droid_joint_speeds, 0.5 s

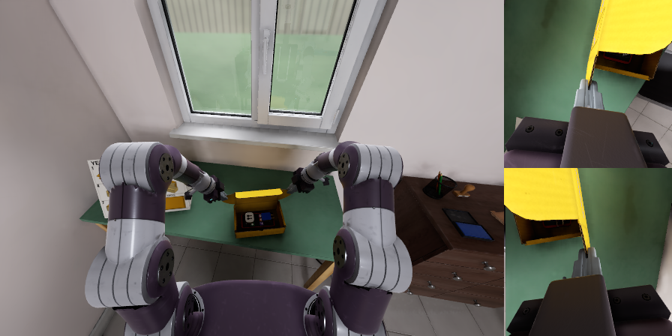R joints 8 29 16 92 37 43 -137, 514 -158 911, 15 40 -91, 96 14 23, 2. L joints 5 15 24 107 50 28 -129, 470 142 909, 27 -33 -90, -96 -19 -22, 2. Torso joints 638. Base. Camera 24 2 1519, 72 2 -69, 3 -100 0

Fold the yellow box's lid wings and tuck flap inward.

[-0.09, -0.30, 0.16, 0.44, 0.57, -0.61, 0.95, 1.00, -0.16, -0.04, 0.00, 0.15, 0.55, -0.38, 0.74, 1.00, 0.006, 0.000, 0.000, 0.000]
